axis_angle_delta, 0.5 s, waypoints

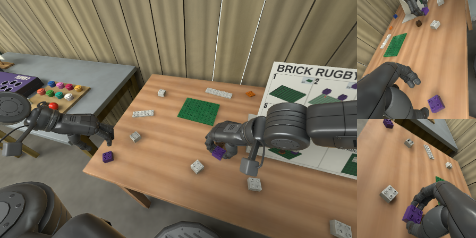R 390 62 69, 0 -1 -100, 23 97 -1, 26, tips 15 28 124, 24 69 125, 6 69 125, -10 43 56, -22 42 51. L 235 419 94, 0 0 -100, -73 68 0, 48, tips 16 -17 124, 23 -79 125, 6 -81 125, -10 -40 65, -21 -39 59. Base. Camera 144 42 502, 55 35 -76, 46 -88 -7

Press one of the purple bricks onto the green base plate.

right position: 5.8 3.5 -0.4; rotation: 0.01 -0.01 -1.00 23.0; gripper: 1.1; thumb: 0.3 2.1 -0.7; index: -0.1 -1.1 -0.3; middle: 0.0 -0.9 -0.3; ring: 0.0 0.0 0.0; little: 0.0 0.1 0.1
left position: -0.8 0.3 -1.9; gripper: 4.9; thumb: 0.0 0.2 0.0; index: 0.1 0.1 0.0; middle: 0.0 0.1 0.1; ring: 0.0 0.0 0.1; little: 0.0 0.0 0.0
base: 0.0 -0.1 0.0
